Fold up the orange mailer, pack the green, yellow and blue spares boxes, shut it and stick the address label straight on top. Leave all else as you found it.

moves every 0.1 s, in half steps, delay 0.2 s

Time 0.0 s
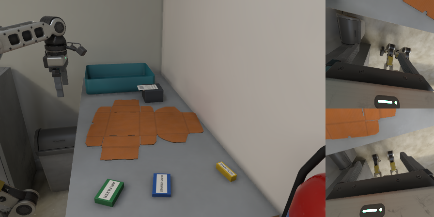C526 R408582445500600500524500403110e370541386 L369598528500600500524500403110e298552540

hold
R500496500 L500496500
R500486500e500486500 L500486500e500486500
R500474500e500472500 L500474500e500472500
R500464500e500462500 L500464500e500462500
R500454500e500460502 L500454500e500458498
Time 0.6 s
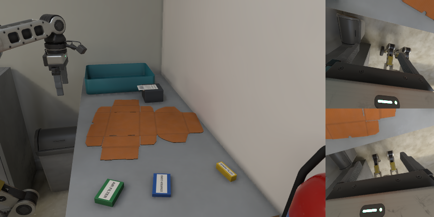C526 R408578445500600500524500403110e370538386 L369595528500600500524500403110e298549540

R500450500e500460502 L500450500e500456498
R500454500e500460502 L500454500e500458498
R500458500e500460502 L500458500e500460500
R500462500e500460500 L500462500e500462502
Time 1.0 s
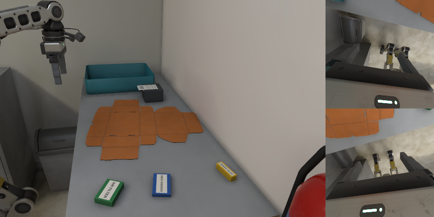C526 R408568445500600500524500403110e370529386 L368584528500600500524500403110e298540540

R500462500e500460498 L500462500e500460502
R500462500e500458498 L500462500e500460500
R500458500e500458500 L500458500e500458500
R500458500e500458500 L500458500e500458500
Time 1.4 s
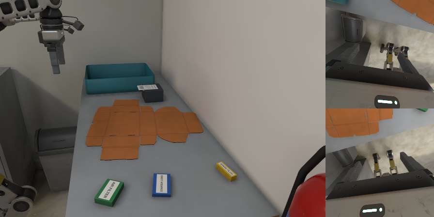C526 R408559445500600500524500403110e370520386 L368576528500600500524500403110e298531540

R500460500e500458500 L500458500e500458500
R500460500e500460500 L500458500e500458500
R500458500e500460500 L500460500e500460500
R500460500e500460500 L500462500e500460500
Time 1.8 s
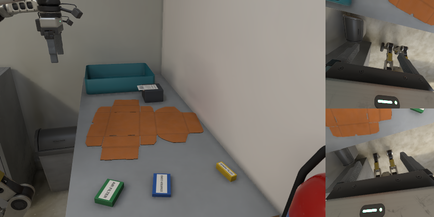C526 R408550445500600500524500403110e370511386 L368566528500600500524500403110e298521540

R500468500e500460498 L500468500e500462502
R500480500e501466496 L500478500e499470504
R500492500e501482496
hold
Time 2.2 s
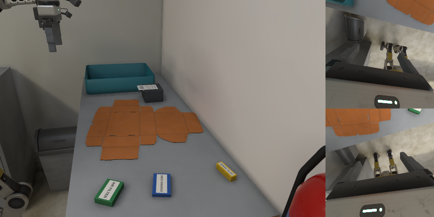C526 R408543445500600500524500403110e370502386 L368559528500600500524500403110e298513540

hold
hold
hold
B504500500
B515500501
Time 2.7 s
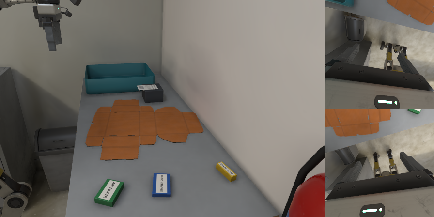C526 R408543445500600500524500403110e370502386 L368559528500600500524500403110e298513540

B530500502
B544500503
R506502501 B553500503
B556500503
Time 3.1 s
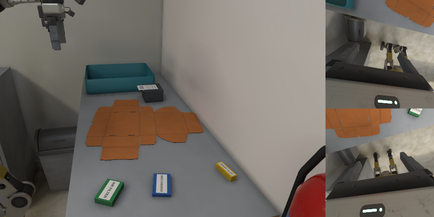C526 R416542448500600500524500403110e381502389 L376559530500600500524500403110e309513543

B553500503
B545500503
B533500502
B517500501
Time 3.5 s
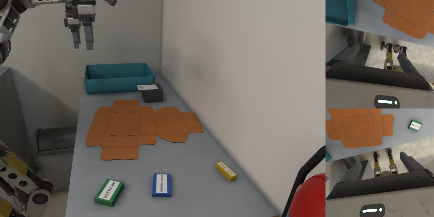C526 R440543454500600500525500403110e404502395 L399559537500600500525500403110e330513549

hold
hold
hold
hold
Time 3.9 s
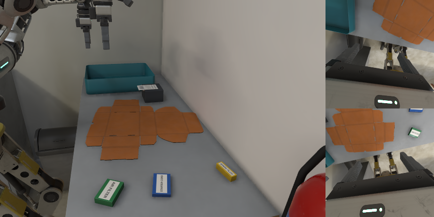C526 R446543456500600500525500403110e408502396 L405559539500600500525500403110e334513550

hold
hold
hold
hold
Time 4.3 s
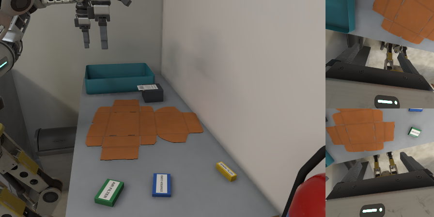C526 R446543456500600500525500403110e408502396 L405559538500600500525500403110e334513550

L499500506
L495500513500498498500
L488502524e483506504
L484504533499498496500e476508505
L482506539499498496500e469514509
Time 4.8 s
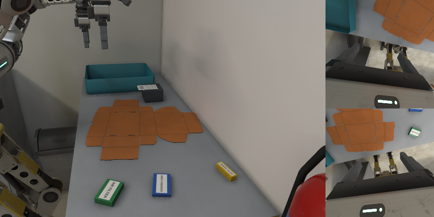C526 R446543456500600500525500403110e408502396 L403559541501600500526500403110e332514550

L477508546499498496500e467520510
L473514551497498495500e462524512
L471520553497498495500e460530513
L467526552495500495500e459536515
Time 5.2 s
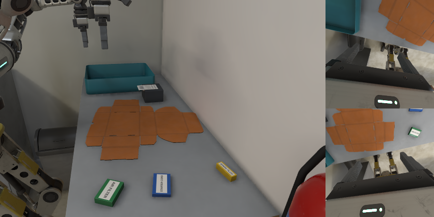C526 R446543456500600500525500403110e408502396 L399561551505600498528497404110e325518553

L467534552495502495500e459542515
L468542548493504494500e464546514
L472550541493506494500e470554515
L479558534493510494500e475560517
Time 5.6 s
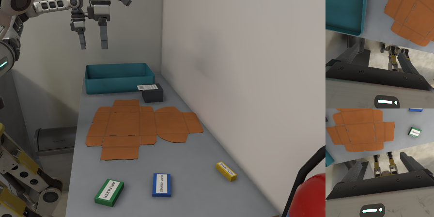C526 R446543456500600500525500403110e408502396 L391569562510599494526491404110e316528556

L486566525491516496500e486562517
L494570515491520496500e494560515
L505572505493522496500e505564515
L514572495495526497500e515564516
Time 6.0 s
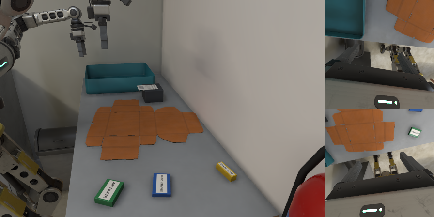C526 R446543456500600500525500403110e408502396 L388583568513598485515484402110e312541560

L522570485495532497500e523560516
L533564475497536497500e534554512
L540558471499538498500e542550512
Re500500498 L543552467500538498500e547542509
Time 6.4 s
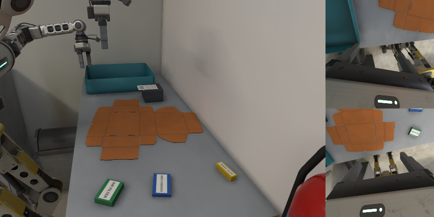C526 R446543456500600500525500403110e408502396 L393598565511597479491480403110e317555563

L546544464505540497500e550532508
L551536461507544496500e556522507
L548530462509542498500e557516503
L545520468511540498500e557508501
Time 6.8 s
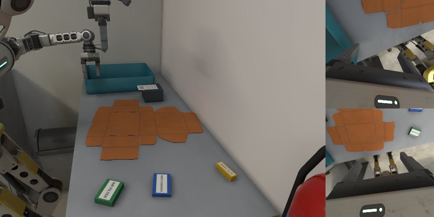C526 R446543456500600500525500403110e408502396 L403608557506597478461482410110e328562565

L542514471513538499500e551498500
L539508476515536499500e546492499
L534506479515532499500e540492497
L529502482513528499500e536492496
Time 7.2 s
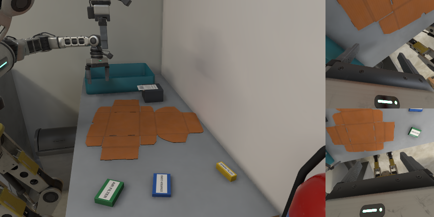C526 R446543456500600500525500403110e408502396 L413611551502599486436491424110e340562564

L524500487513524499500e530486497
L521498491513520499500e528486496
L518496494510518500500e521488497
L511498497506514501500e515492497
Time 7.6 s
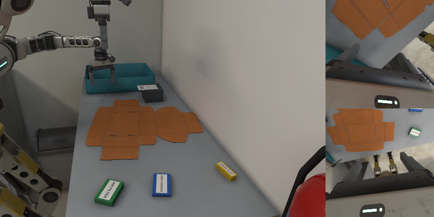C526 R446543456500600500525500403110e408502396 L418611548500600496423498437110e347560564

L507498498504508501500e511494498
hold
hold
hold
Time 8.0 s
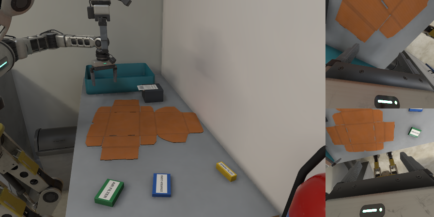C526 R446543456500600500525500403110e408502396 L420611547500600500418500442110e350559563

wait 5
R499502504502502500500
R497506514505504503500
R494512523511508505500
R491516531515512506500
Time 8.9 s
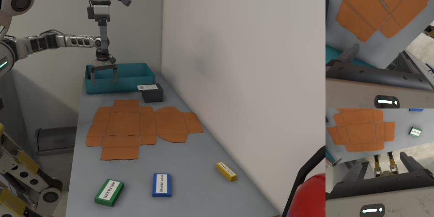C526 R445543458499600502524502403110e409502396 L420611547500600500418500442110e350559563

R487518538520516511500
R484518550523520514500
R480518557527524517500
R474516564529528523500
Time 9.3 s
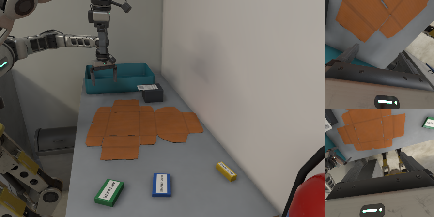C526 R443547466493598517511517402110e411504395 L420611547500600500418500442110e350559563

R471512569534534531500
R468506573535540535500
R465498576535544543500
R465488576535548552500
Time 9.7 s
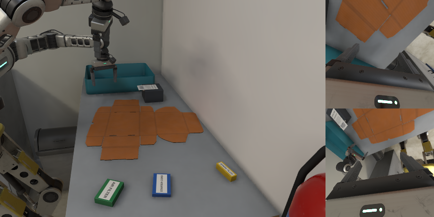C526 R436550481480588543480539410110e416508393 L420611547500600500418500442110e350559563

R470480575533552559500
R475470570531556569500
R483462564528558579500
R493458556527558587500
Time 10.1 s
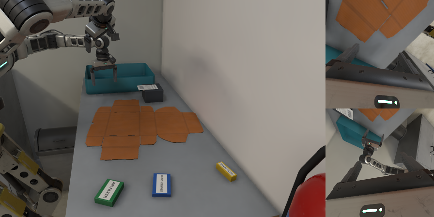C526 R430545498469562572431538438110e420513391 L420611547500600500418500442110e350559563

R507456547525558592500
R520458536521558600500e527540480
R533466524517556607500e526544479
R546476513517556611500e524544479
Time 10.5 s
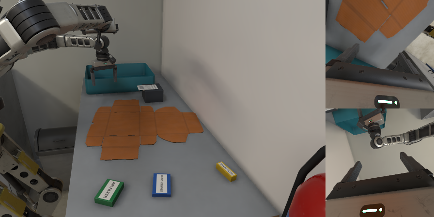C526 R431536508476526594403483480110e426520387 L420611547500600500418500442110e350558563

R555490501516554615500e522542478
R560506490515552617500
R563526478513552616500
R563542470512552614500e515542479
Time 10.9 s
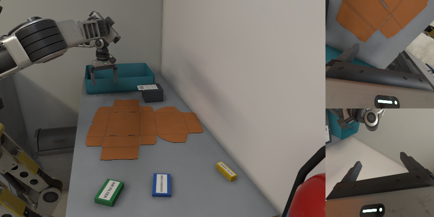C526 R442534509505505600449414507110e430529382 L420611547500600500418500442110e350558563

R557560460510552611500e511536480
R547572452509554607500e509536478
R536588443506554602500e509538480
R530608435498556594500
